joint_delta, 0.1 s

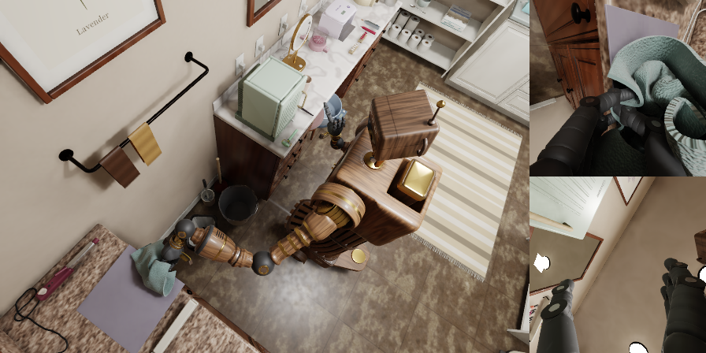R joints -40 16 136 13 58 -47, 314 -254 1057, 44 9 90, -75 58 31, 126, tips 0 -75 145, 23 74 147, 0 74 147, -23 74 147. L joints 27 57 78 12 -94 -117, 519 779 901, 6 68 -73, 11 73 68, 0, tips 0 1 142, 23 13 140, 0 -11 149, -23 -4 148. Torso joints 620. Camera 197 712 2105, 16 -40 -90, -82 -56 10

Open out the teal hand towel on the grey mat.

R500501500501500499500t500500500i500500500m500500500r500500500 L539519457590489454500t500479485i500501499m500524489r500518490
